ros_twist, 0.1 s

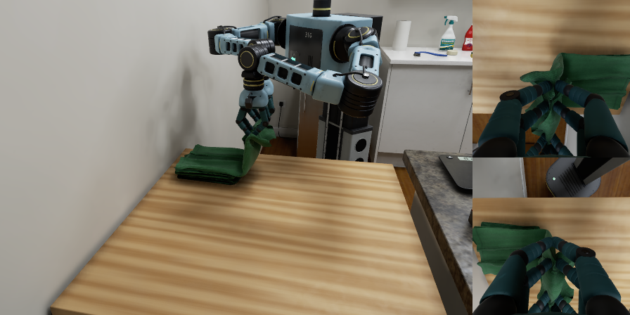R 344 94 1022, 0 1 -100, -79 62 0, 0, tips 18 -3 132, 19 6 133, -19 13 130, -19 -5 130. L 418 188 1022, -1 0 -100, 79 -62 0, 1, tips 19 11 128, 19 -6 127, -19 -9 129, -19 9 129. Base. Camera 909 1108 1425, -38 -82 -43, -90 43 -2

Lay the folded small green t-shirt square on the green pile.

right_twist: {linear: {x: 0.075, y: -0.053, z: 0.023}, angular: {x: 0.00, y: 0.00, z: 0.00}}
right_gripper: {position: 0.000}
right_thumb: {thumb_x: 0.000, thumb_y: 0.000, thumb_z: 0.000}
right_index: {index_x: 0.000, index_y: 0.000, index_z: 0.000}
right_middle: {middle_x: 0.000, middle_y: 0.000, middle_z: 0.000}
right_ring: {ring_x: 0.000, ring_y: 0.000, ring_z: 0.000}
left_twist: {linear: {x: 0.070, y: -0.057, z: 0.020}, angular: {x: 0.00, y: 0.00, z: 0.00}}
left_gripper: {position: 0.000}
left_thumb: {thumb_x: 0.000, thumb_y: 0.000, thumb_z: 0.000}
left_index: {index_x: 0.000, index_y: 0.000, index_z: 0.000}
left_middle: {middle_x: 0.000, middle_y: 0.000, middle_z: 0.000}
left_ring: {ring_x: 0.000, ring_y: 0.000, ring_z: 0.000}
cmd_vel: {linear: {x: 0.000, y: 0.000}, angular: {z: 0.00}}
